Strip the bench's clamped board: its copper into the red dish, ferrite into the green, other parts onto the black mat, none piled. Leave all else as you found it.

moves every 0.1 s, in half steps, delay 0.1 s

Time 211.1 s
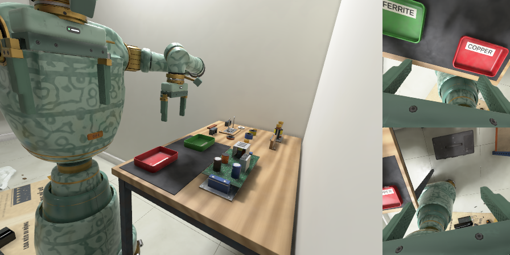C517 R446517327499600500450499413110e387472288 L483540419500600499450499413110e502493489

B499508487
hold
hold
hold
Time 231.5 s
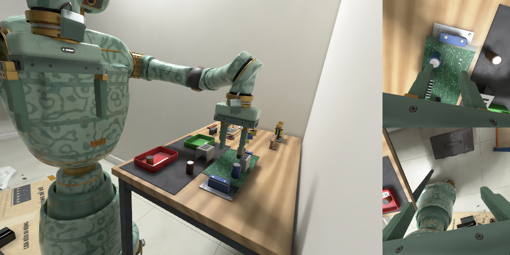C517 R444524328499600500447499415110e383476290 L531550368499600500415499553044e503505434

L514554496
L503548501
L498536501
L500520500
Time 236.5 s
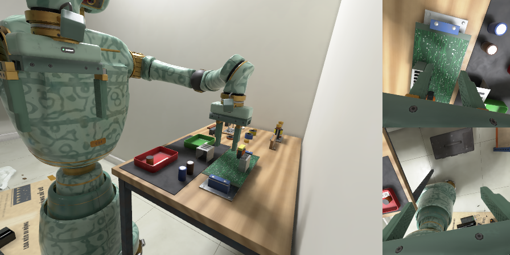C517 R444524328499600500447499415110e383476290 L529549378499600500415500553042e507506446

L563524511
L540544509
L518552503
L504546502
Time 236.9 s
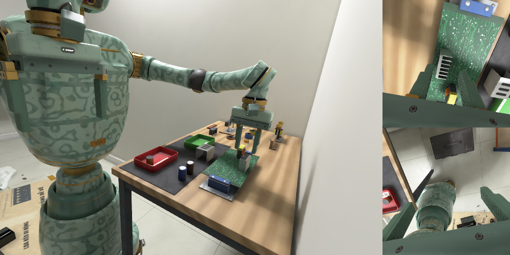C517 R444524328499600500447499415110e383476290 L543553380499600499415500553042e506506442

L498534501
L498520501
L500508500
L500502500
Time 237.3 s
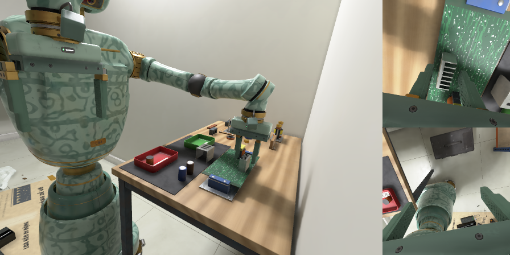C517 R444524328499600500447499415110e383476290 L544561381500600499415500553042e505511442

hold
hold
L498498501500500500468
hold
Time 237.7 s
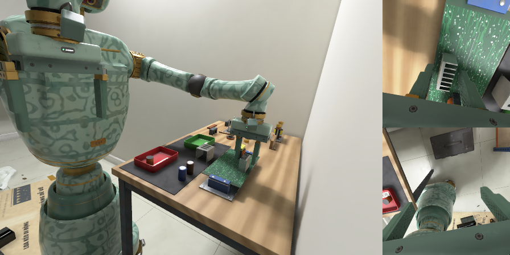C517 R444524328499600500447499415110e383476290 L544561380500600499415500553034e505511442

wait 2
L500494500
L500484500
L498468501
L498448501
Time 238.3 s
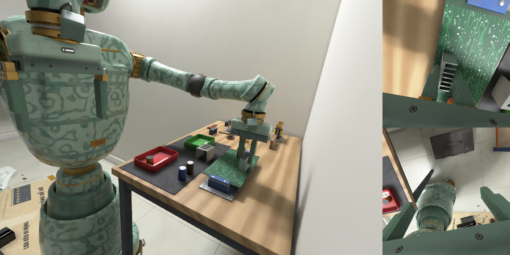C517 R444524328499600500447499415110e383476290 L544561380500600500415500553021e505511442

L484448505
L467474511
L444494519
L420506529
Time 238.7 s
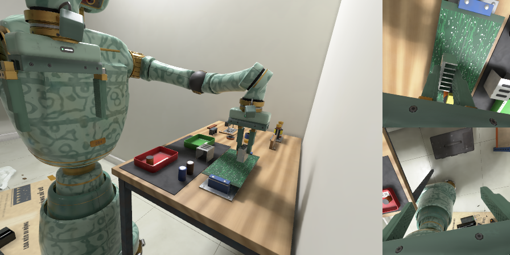C517 R444524328499600500447499415110e383476290 L541552381501600499415501553021e507507445

L402512535
L397514538
L404522534
L415534530
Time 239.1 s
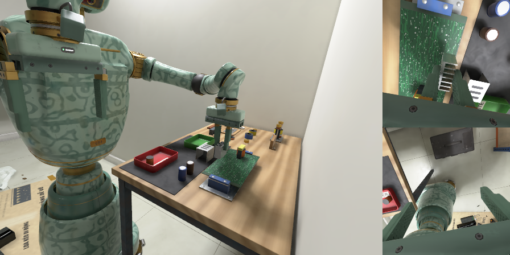C517 R444524328499600500447499415110e383476290 L522554388502600499415502553021e509510459

L436544522
L460550515e490540515
L479548508
L492536502
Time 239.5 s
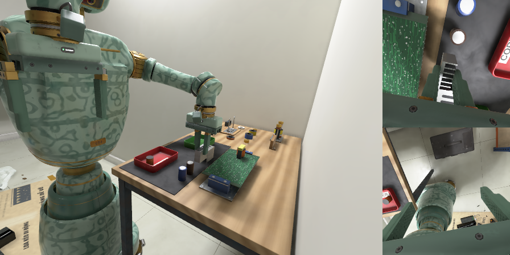C517 R444524328499600500447499415110e383476290 L509565393500600500415500553021e507518465

L498520501
hold
hold
hold
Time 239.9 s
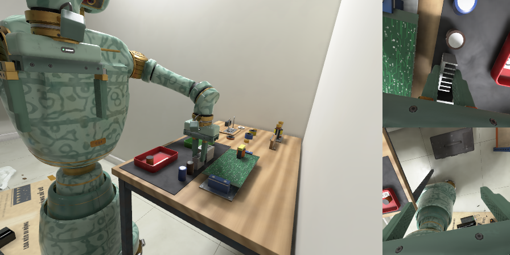C517 R444524328499600500447499415110e383476290 L508569393500600500415500553021e507520465

L498498501500500500514
hold
hold
L500500500
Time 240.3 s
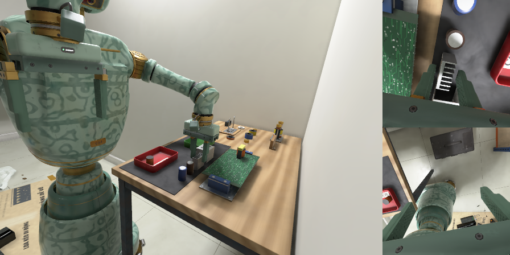C517 R444524328499600500447499415110e383476290 L508569393500600500415500553035e507520465

L500490500
L500470500
L511446503
L527430507
L554430512
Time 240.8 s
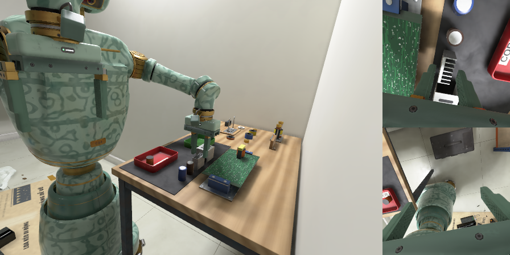C517 R444524328499600500447499415110e383476290 L510561393500600500415500553035e509513466

L581450519
L601468526500500500492
L608474529
L604480526
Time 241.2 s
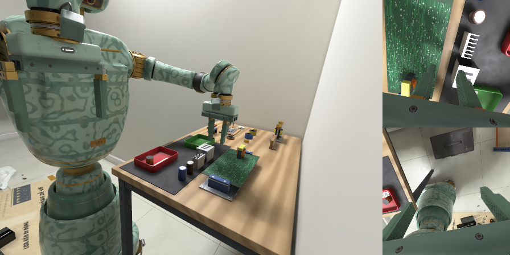C517 R444524328499600500447499415110e383476290 L525551397500600500415500553033e510508467

L595492522
L574516519
L544540511
L517550506
